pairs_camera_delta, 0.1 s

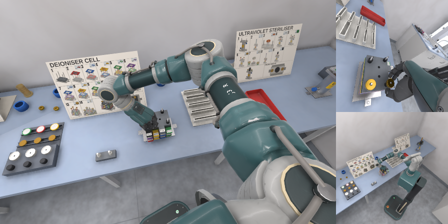R -92 49 675, -1 57 82, 95 27 -18, 30, tips 15 24 124, 23 69 125, 6 69 125, -10 40 66, -22 39 59. Base. Head -27 55. Camera 715, 0 -57 -82

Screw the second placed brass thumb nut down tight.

position x=+0 y=+0 z=+1 rotation rx=-0.1 ry=-3.5 rz=-4.9 grip=+1 thumb thumb_x=+0 thumb_y=-1 thumb_z=+0 index index_x=+0 index_y=-1 index_z=+0 middle middle_x=-1 middle_y=+0 middle_z=+0 ring ring_x=+0 ring_y=+0 ring_z=+0 little little_x=+1 little_y=+0 little_z=-1 | base forward=+0 left=+0 turn_left=+0.0
